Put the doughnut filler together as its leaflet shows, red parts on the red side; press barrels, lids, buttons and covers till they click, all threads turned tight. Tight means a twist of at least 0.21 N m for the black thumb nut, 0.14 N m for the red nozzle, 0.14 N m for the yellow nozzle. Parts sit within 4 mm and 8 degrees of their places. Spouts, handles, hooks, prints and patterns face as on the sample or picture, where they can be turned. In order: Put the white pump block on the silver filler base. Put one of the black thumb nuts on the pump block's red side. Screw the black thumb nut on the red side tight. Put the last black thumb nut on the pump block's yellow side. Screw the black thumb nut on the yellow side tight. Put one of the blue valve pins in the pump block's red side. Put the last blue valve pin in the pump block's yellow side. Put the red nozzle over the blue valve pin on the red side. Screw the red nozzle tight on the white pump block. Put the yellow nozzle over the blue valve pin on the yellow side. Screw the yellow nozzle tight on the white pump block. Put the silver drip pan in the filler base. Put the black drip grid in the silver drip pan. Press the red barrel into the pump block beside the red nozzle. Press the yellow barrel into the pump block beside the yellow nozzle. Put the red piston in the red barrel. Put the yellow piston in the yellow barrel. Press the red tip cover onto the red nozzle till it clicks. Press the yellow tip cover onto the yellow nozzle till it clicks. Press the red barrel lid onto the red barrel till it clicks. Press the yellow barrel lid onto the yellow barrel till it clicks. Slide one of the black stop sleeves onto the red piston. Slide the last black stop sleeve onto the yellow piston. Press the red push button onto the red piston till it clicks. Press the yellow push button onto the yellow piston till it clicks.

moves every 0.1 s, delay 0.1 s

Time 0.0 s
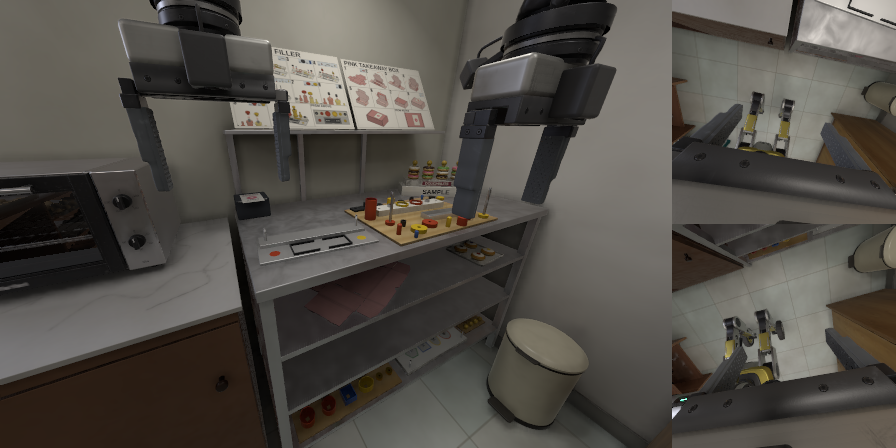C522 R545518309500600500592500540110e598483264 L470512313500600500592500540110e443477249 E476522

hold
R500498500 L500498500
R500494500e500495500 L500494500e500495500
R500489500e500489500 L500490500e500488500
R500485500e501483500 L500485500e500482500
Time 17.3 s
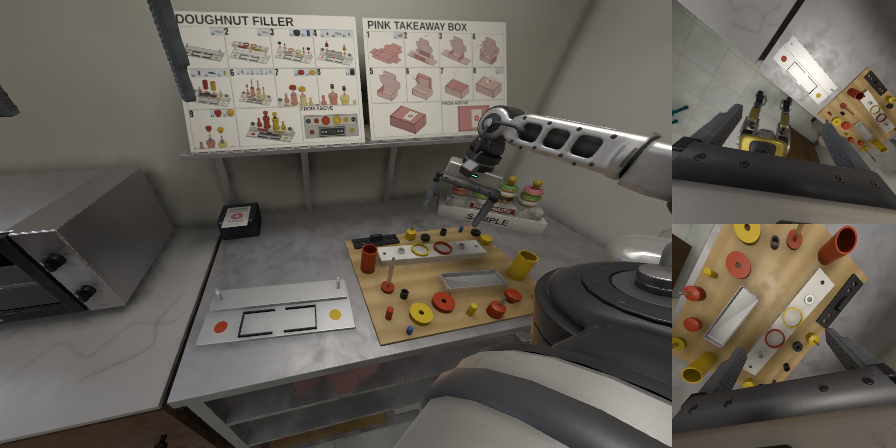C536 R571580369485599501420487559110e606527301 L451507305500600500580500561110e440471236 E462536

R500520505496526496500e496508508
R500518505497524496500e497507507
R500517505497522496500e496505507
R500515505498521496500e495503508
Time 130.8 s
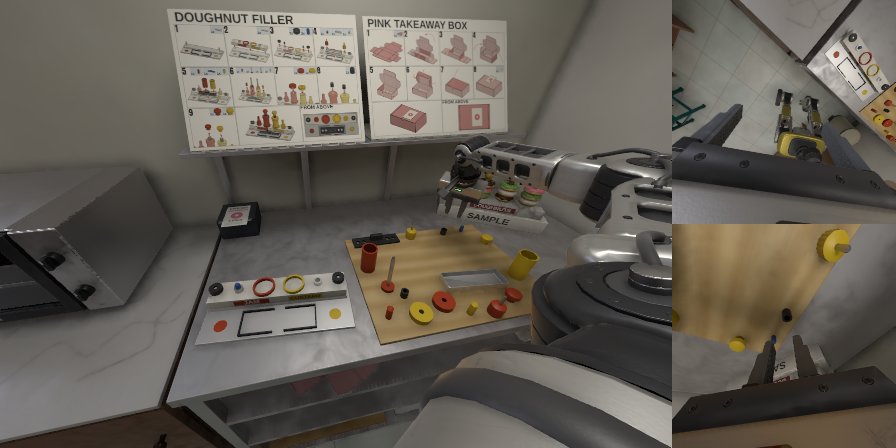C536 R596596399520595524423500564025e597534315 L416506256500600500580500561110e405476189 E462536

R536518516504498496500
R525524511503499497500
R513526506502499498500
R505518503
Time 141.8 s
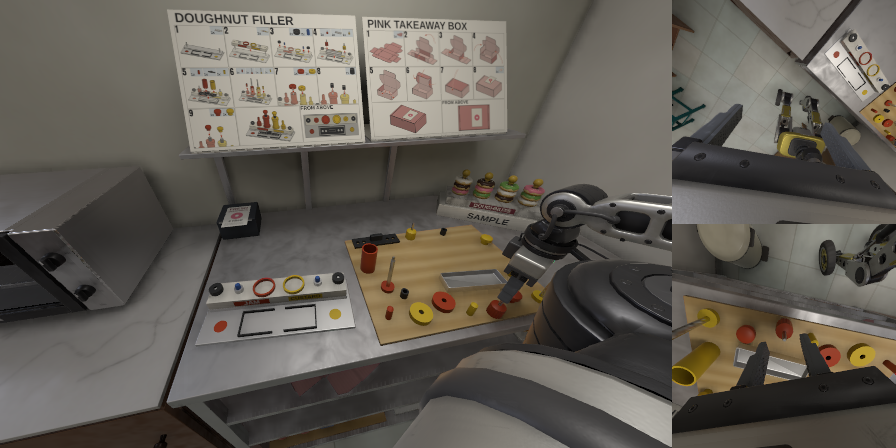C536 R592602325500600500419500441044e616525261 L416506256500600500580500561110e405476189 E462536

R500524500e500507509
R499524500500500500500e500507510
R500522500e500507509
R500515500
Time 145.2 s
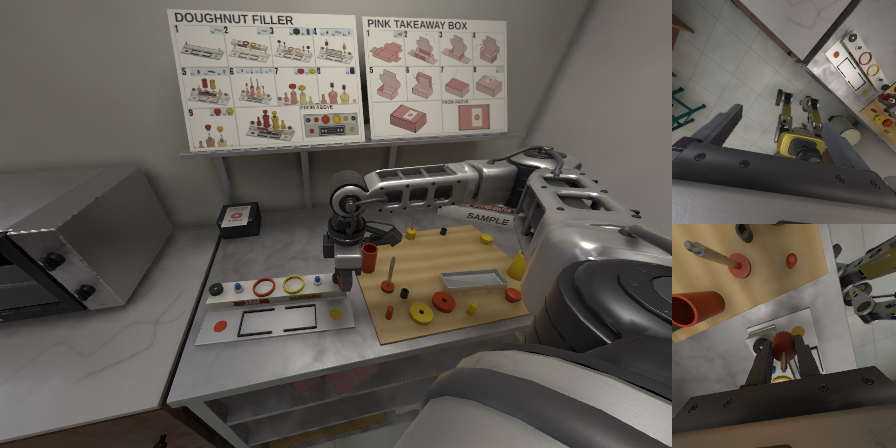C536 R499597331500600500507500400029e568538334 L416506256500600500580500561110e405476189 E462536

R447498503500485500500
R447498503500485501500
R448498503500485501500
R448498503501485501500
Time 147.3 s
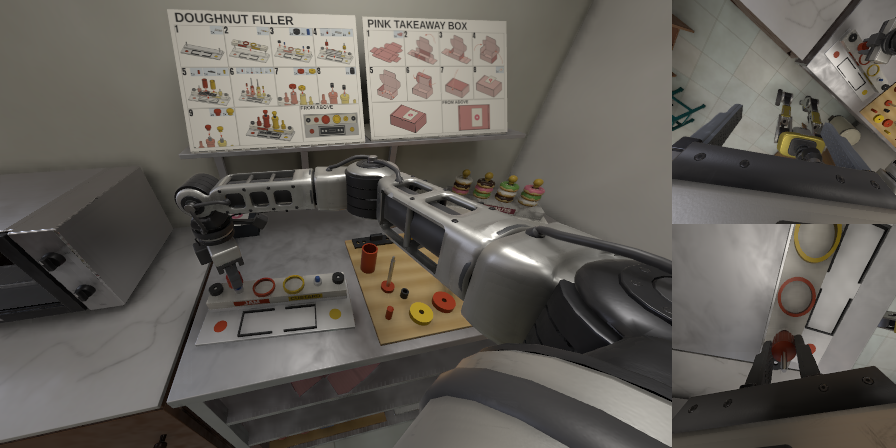C536 R442601335500600500559500420029e514541333 L416506256500600500580500561110e405476189 E462536

R501512500
R500512500
R500508500
R500504500
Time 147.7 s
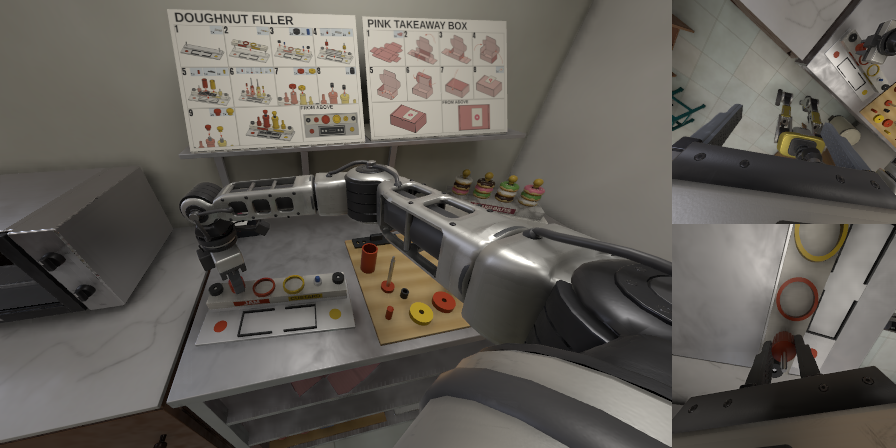C536 R442605335500600500559500420029e514543333 L416506256500600500580500561110e405476189 E462536

hold
hold
R500501500500519500500
R500501500500539500500e498499500
R500501500500548500500
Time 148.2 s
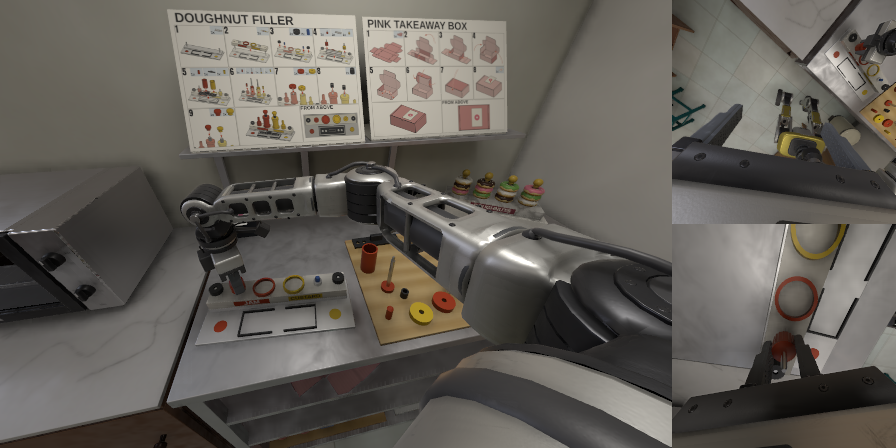C536 R442605335500600500543500410029e514543333 L416506256500600500580500561110e405476189 E462536

R500501500500552500500
R500501500500554500500
R500501500500554500500
R500501500500553500500
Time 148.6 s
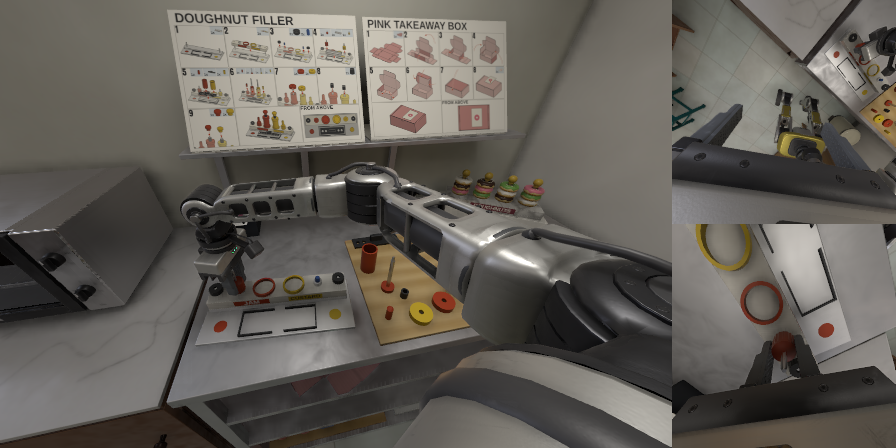C536 R442605335500600500466500406029e514544333 L416506256500600500580500561110e405476189 E462536

R500501500500553500500
R500501500500554500500
R500501500500554500500
R500501500500554500500
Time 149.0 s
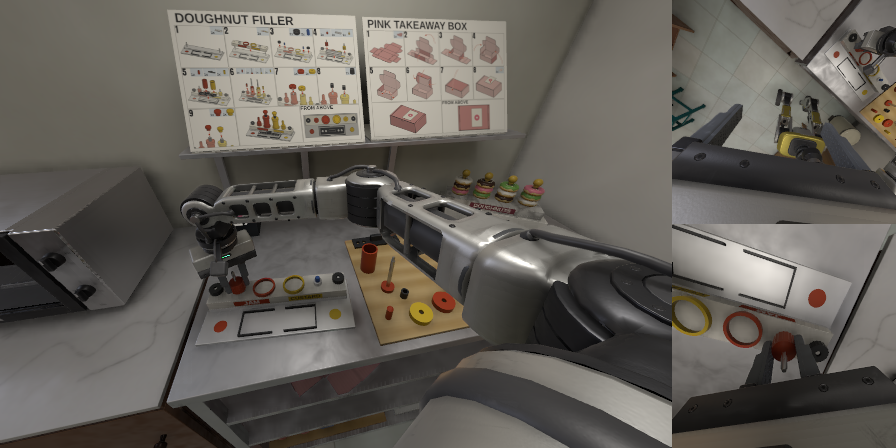C536 R442605335500600500409500459029e514545332 L416506256500600500580500561110e405476189 E462536

R500501500500553500500
R500501500500553500500
R500501500499554500500
R500501500499554500500
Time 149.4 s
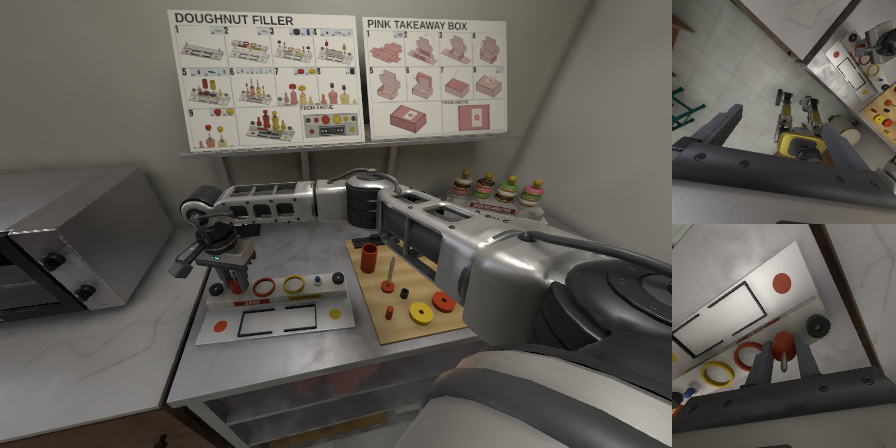C536 R442606335500600500407500538029e514547332 L416506256500600500580500561110e405476189 E462536

R500501500500552500500
R500501500500541500500e499501500
R500501500500528500510
R500501500500515500508
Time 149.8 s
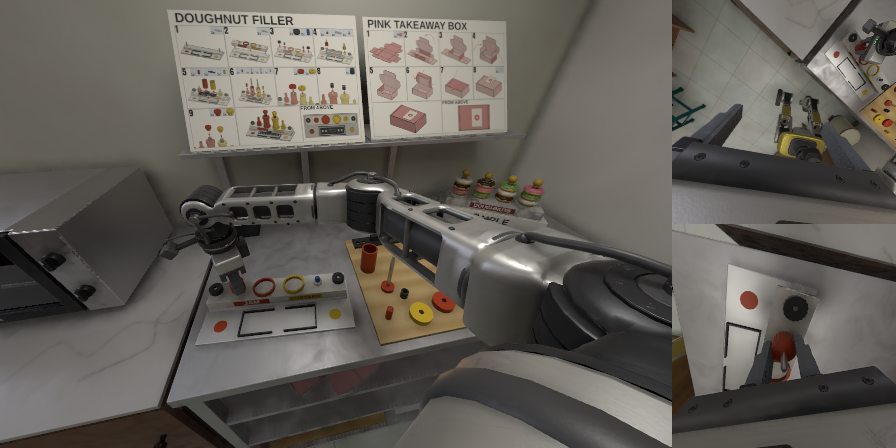C536 R442605335500600500452500588029e514547332 L416506256500600500580500561110e405476189 E462536

hold
hold
R500500500500500500500
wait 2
R500500500500480500500
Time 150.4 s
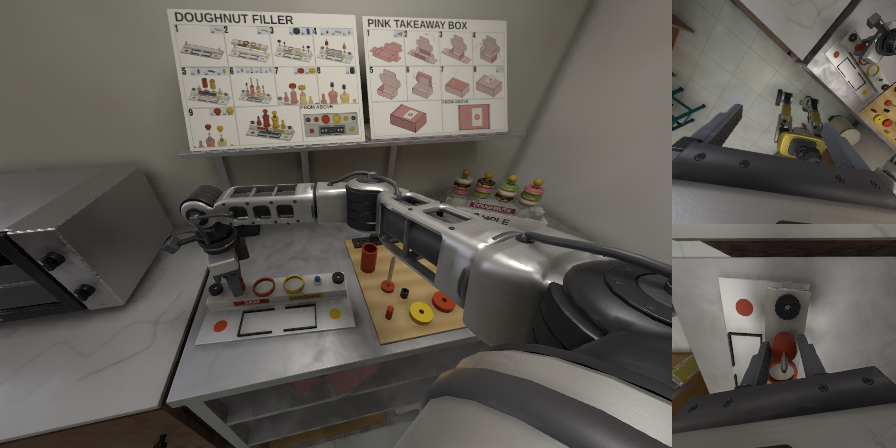C536 R442606335500600500459500591037e514547332 L416506256500600500580500561110e405476189 E462536

R500500500500460500500
R500499500500451500500
R500499500500447500500
R500500500500445500500
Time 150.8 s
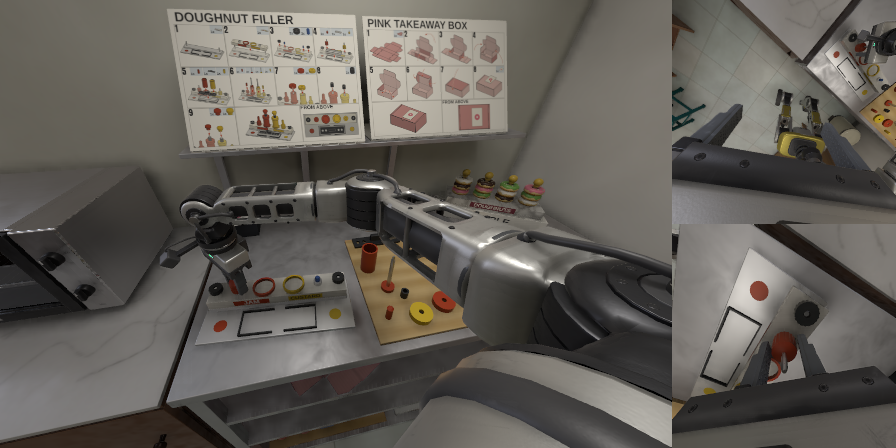C536 R442605335500600500411500545037e514546332 L416506256500600500580500561110e405476189 E462536

R500500500500445500500
R500500500500446500500
R500500500500446500500
R500500500500445500500
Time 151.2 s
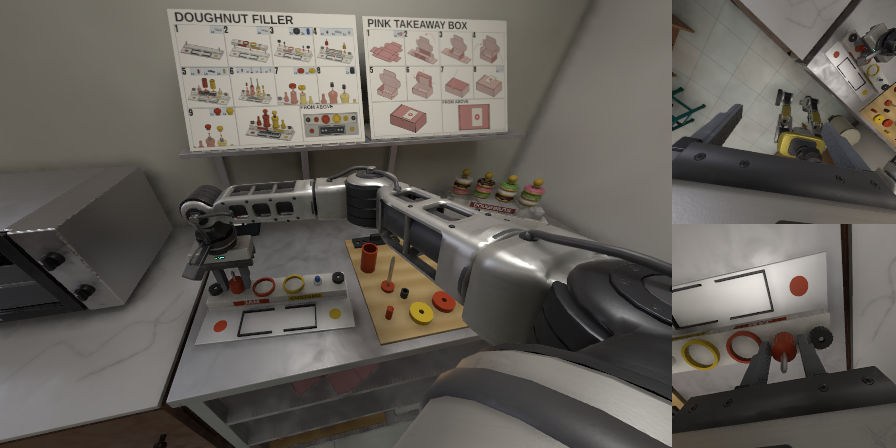C536 R442606335500600500406500465037e514545332 L416506256500600500580500561110e405476189 E462536

R500500500499445500500
R500500500500445500500
R500499500500445500500
R500499500500445500500
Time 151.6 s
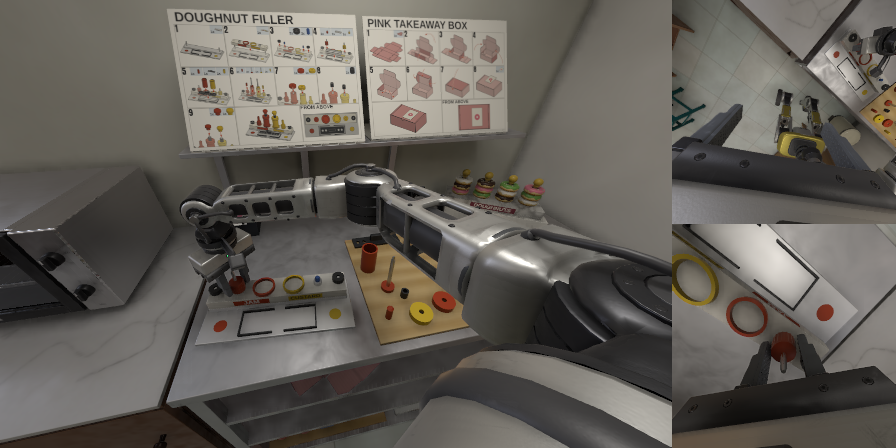C536 R442605335500600500463500407037e514544332 L416506256500600500580500561110e405476189 E462536

R500500500500445500500
R500500500500445500500
R500500500499446500500
R500500500499446500500
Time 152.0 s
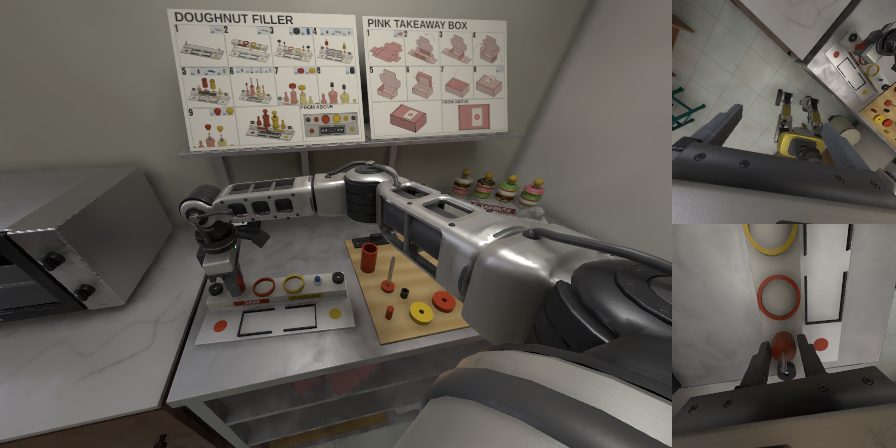C536 R442605335500600500543499410037e514543333 L416506256500600500580500561110e405476189 E462536

R500500500500445500500
R500500500500445501500
R500500500500445500500
R500500501500445500500
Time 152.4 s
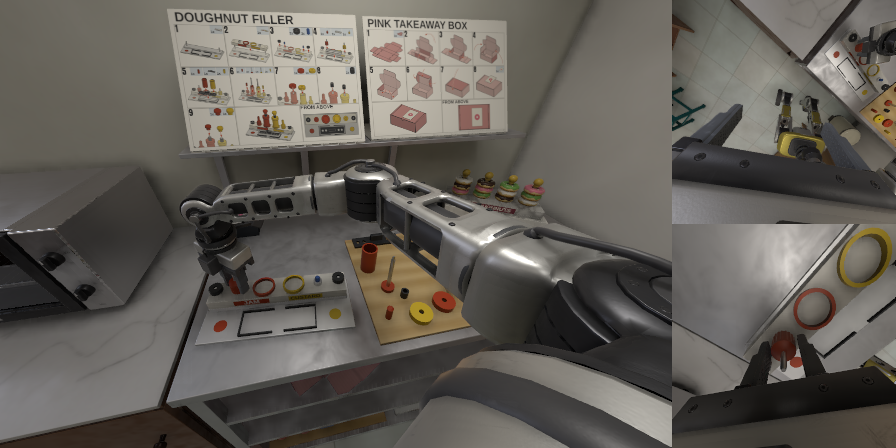C536 R442605335500600500596500471037e514542333 L416506256500600500580500561110e405476189 E462536

R500500500500445500500
R500500500500445500500
R500500500500445500500
R500500500500446500500
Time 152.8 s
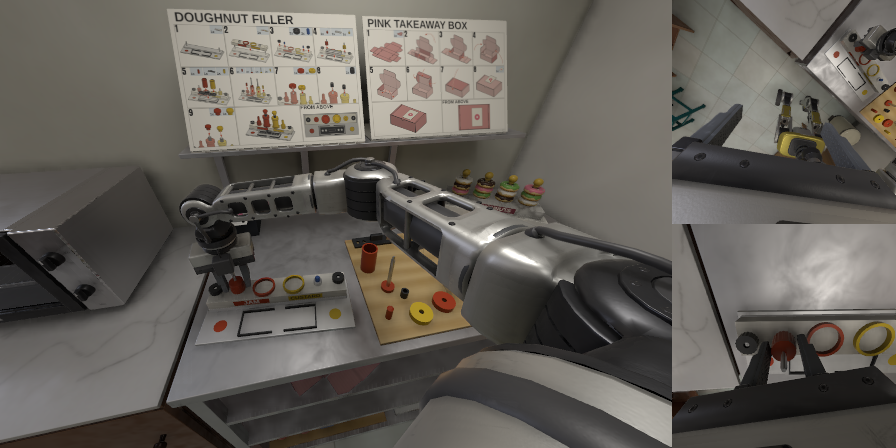C536 R442605335500600500586500551037e514541333 L416506256500600500580500561110e405476189 E462536

R500500500500448500500
R500500500500458500500
R500500500500470500500
R500500500500484500500
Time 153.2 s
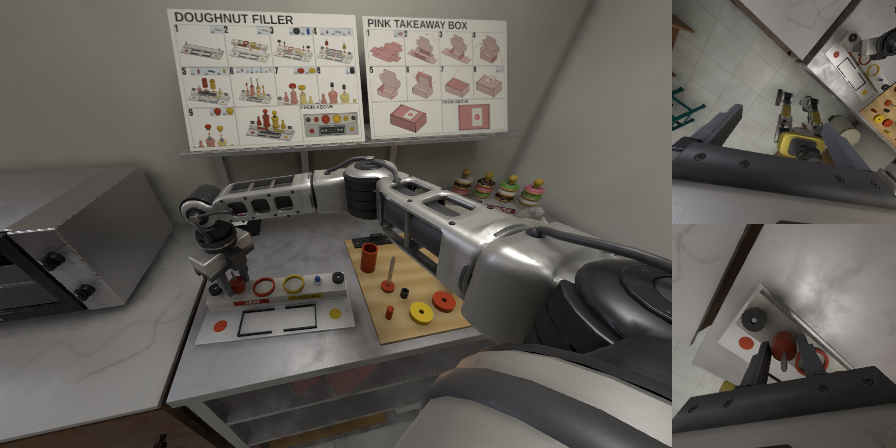C536 R442605335500600500539500592037e514541333 L416506256500600500580500561110e405476189 E462536

hold
hold
R500500500500501500463
hold
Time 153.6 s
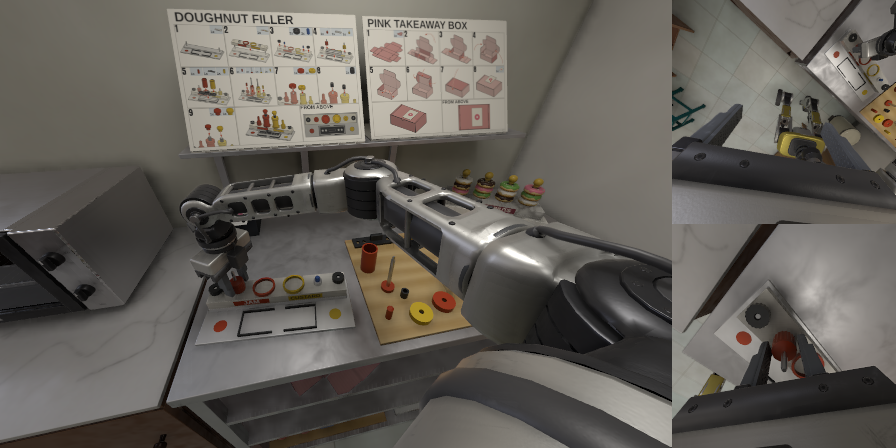C536 R442605335500600500535500594029e514541333 L416506256500600500580500561110e405476189 E462536

hold
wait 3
R500500500500519500500
R500500500500539500500
R500500500500549500500
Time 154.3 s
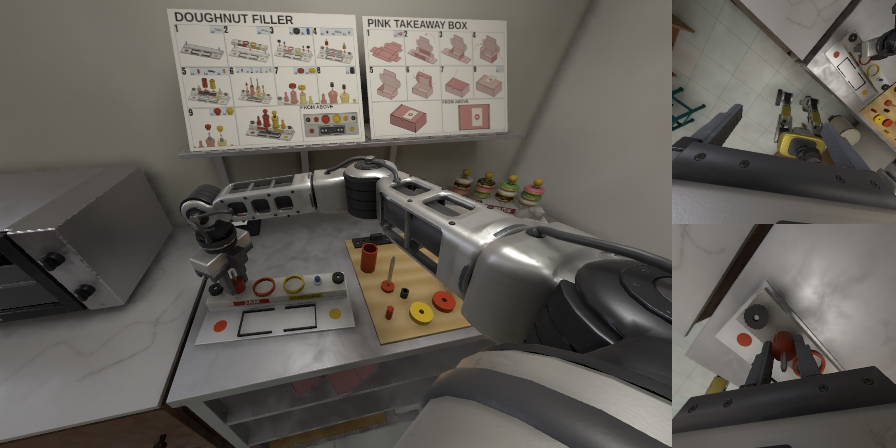C536 R442605335500600500553500585029e514541333 L416506256500600500580500561110e405476189 E462536

R500500500500553500500
R500500500500555500500
R500500500500555500500
R500500500500555500500
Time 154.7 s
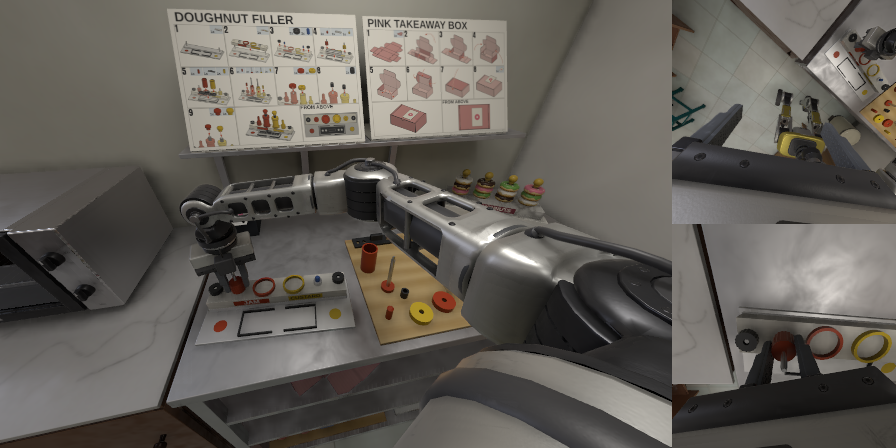C536 R442605335500600500598500522029e514542333 L416506256500600500580500561110e405476189 E462536

R500500500500555500500
R500500500500555500500
R500500500500555500500e499499500
R500500500500555500500
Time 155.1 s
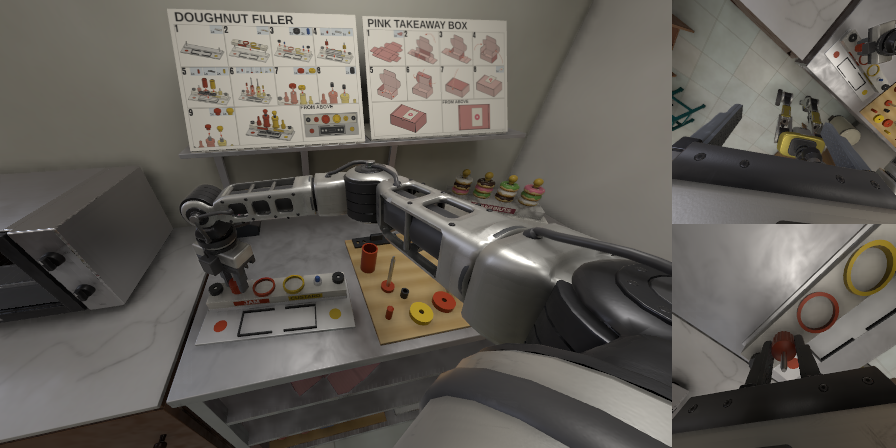C536 R442605335500600500582500443029e514543333 L416506256500600500580500561110e405476189 E462536

R500500500500554500500
R500500500500554500500
R500500500500555500500
R500500500500555500500
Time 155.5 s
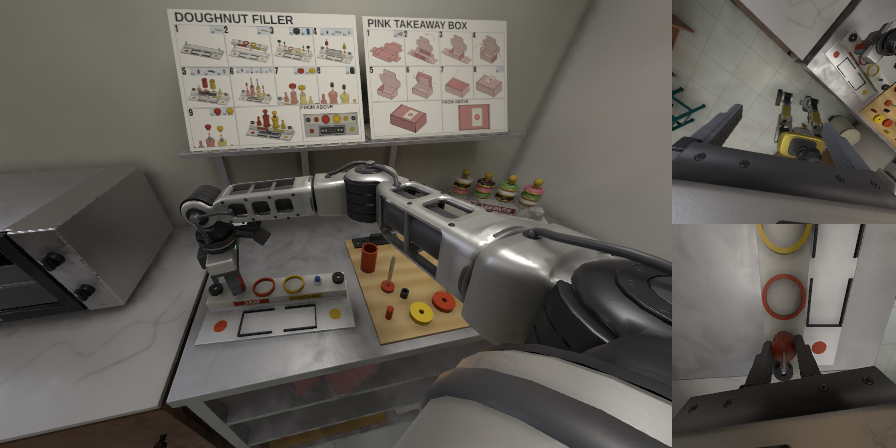C536 R442606335500600500514500401029e514543332 L416506256500600500580500561110e405476189 E462536

R500500500500555500500
R500500500500555500500
R500499500500555500500
R500499500500555500500
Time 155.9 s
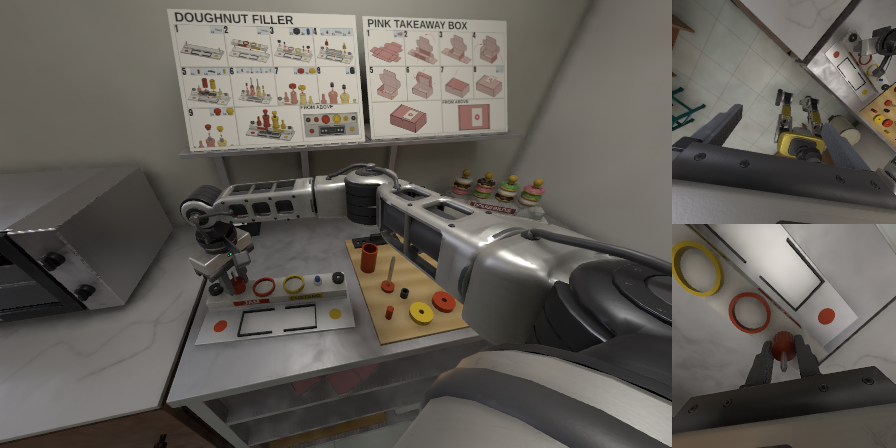C536 R442606335500600500436500423029e514545332 L416506256500600500580500561110e405476189 E462536

R500499500500555500500
R500499500500555500500
R500499500500555500500
R500499500500555500500
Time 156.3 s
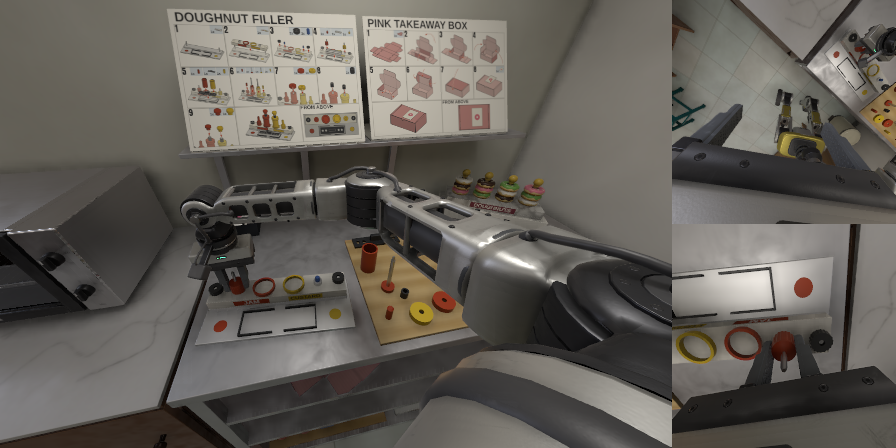C536 R442606335500600500400500495029e514546332 L416506256500600500580500561110e405476189 E462536

R500499500500554500500
R500499500500554500500
R500499500500553500500e499500500
R500499500500543500500
